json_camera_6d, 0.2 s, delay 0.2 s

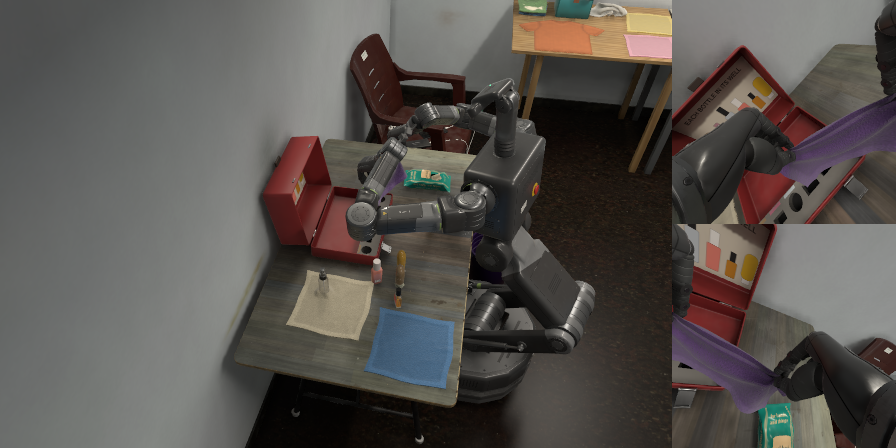R 232 -275 2139, 0 76 65, -83 -37 42, 0, tips 15 35 124, 21 50 125, 7 51 125, -12 47 121, -28 49 109. L 131 -167 2036, 8 66 75, 83 37 -41, 0, tips 17 -36 125, 21 -52 126, 2 -48 124, -13 -46 122, -28 -49 109. Base. Camera 2257, -4 -71 -71
{"right": {"position": [0.232, -0.275, 2.139], "rotation": [-0.556, 0.542, -0.631, -0.831, -0.365, 0.419], "gripper": 0.000, "thumb": [0.015, 0.035, 0.124], "index": [0.021, 0.050, 0.125], "middle": [0.007, 0.051, 0.125], "ring": [-0.012, 0.047, 0.121], "little": [-0.028, 0.049, 0.109]}, "left": {"position": [0.131, -0.167, 2.036], "rotation": [0.545, -0.660, 0.517, 0.835, 0.367, -0.411], "gripper": 0.000, "thumb": [0.017, -0.036, 0.125], "index": [0.021, -0.052, 0.126], "middle": [0.002, -0.048, 0.124], "ring": [-0.013, -0.046, 0.122], "little": [-0.028, -0.049, 0.109]}, "base": [0.000, 0.000, 0.000]}

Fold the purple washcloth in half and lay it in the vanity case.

{"right": {"position": [0.232, -0.275, 2.139], "rotation": [-0.555, 0.542, -0.631, -0.832, -0.365, 0.419], "gripper": 0.000, "thumb": [0.022, 0.079, 0.099], "index": [0.017, 0.023, 0.111], "middle": [0.005, 0.038, 0.118], "ring": [-0.012, 0.048, 0.121], "little": [-0.027, 0.049, 0.109]}, "left": {"position": [0.131, -0.167, 2.036], "rotation": [0.545, -0.660, 0.517, 0.834, 0.367, -0.412], "gripper": 0.000, "thumb": [0.022, -0.081, 0.099], "index": [0.018, -0.025, 0.112], "middle": [0.005, -0.040, 0.118], "ring": [-0.013, -0.047, 0.122], "little": [-0.028, -0.049, 0.109]}, "base": [0.000, -0.001, 0.119]}
